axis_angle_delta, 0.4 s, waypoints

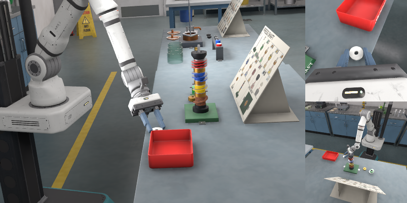R 578 -178 796, 53 -56 -64, -73 -68 0, 39. Camera 1006 -1502 1383, -29 90 -33, 96 29 -7

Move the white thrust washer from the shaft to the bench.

position: 0.0 0.0 0.0; gripper: 7.4
